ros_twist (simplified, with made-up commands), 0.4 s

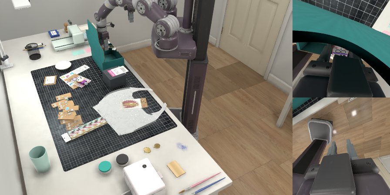R 323 -336 216, -1 0 -100, 33 -94 -1, 34. L 488 -101 113, -1 1 -100, 62 -78 -1, 57. Base. Camera 80 1509 1011, 5 -77 -64, -100 -7 0

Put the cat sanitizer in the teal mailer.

right_twist: {linear: {x: 0.000, y: 0.001, z: 0.000}, angular: {x: 0.00, y: 0.00, z: 0.00}}
right_gripper: {position: 0.034}
left_twist: {linear: {x: 0.016, y: 0.006, z: -0.161}, angular: {x: 0.01, y: 0.00, z: 0.02}}
left_gripper: {position: 0.047}
cmd_vel: {linear: {x: 0.000, y: 0.000}, angular: {z: 0.000}}
